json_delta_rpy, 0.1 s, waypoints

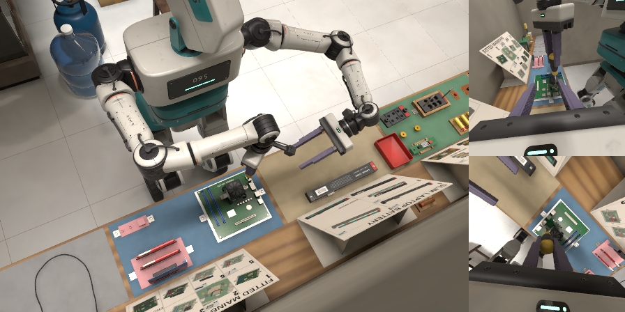R 410 63 206, 0 -1 -100, 55 -84 1, 28. L 447 209 225, -1 -90 -43, -100 1 0, 58. Base. Camera 770 -302 1335, -34 27 -90, 46 89 9

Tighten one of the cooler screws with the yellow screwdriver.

{"right": {"position": {"x": -0.1, "y": 0.1, "z": 0.3}, "rotation": {"roll": 0.0, "pitch": 0.4, "yaw": 14.6}, "grip": 0.00}, "left": {"position": {"x": 0.1, "y": 0.0, "z": -0.1}, "rotation": {"roll": 0.2, "pitch": 0.1, "yaw": 0.0}}, "base": {"forward": 0.1, "left": 0.0, "turn_left": 0.0}}
